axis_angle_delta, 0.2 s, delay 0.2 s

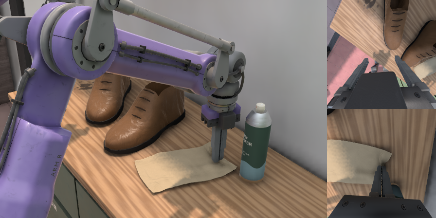R 442 -470 13, 0 -1 -100, 49 -87 0, 2. L 568 -71 182, 0 0 -100, 0 -100 0, 80. Camera -415 -467 608, 87 13 -48, 15 -99 1

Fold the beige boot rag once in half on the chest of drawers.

right position: 0.0 0.2 0.1; rotation: -0.96 -0.27 -0.02 0.5; gripper: 0.0
left position: 0.0 0.0 0.0
